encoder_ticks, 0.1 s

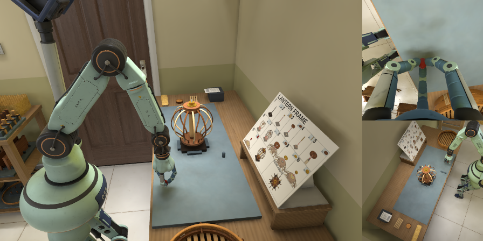R joints -2 30 129 0 16 47, 364 13 67, 0 0 -100, 71 -70 0, 11, tips 0 -14 145, 11 7 146, -12 7 145. Torso joints 307. Base. Camera 408 -765 851, 4 85 -52, 100 -8 -5
2026,2384,3518,2046,2224,2581,11,0,-14,145,11,7,146,-12,7,145,307,0,0,2048

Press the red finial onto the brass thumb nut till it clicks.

1988,2336,3487,2041,2310,2585,18,0,10,131,-17,-10,123,17,-10,123,307,0,0,2048
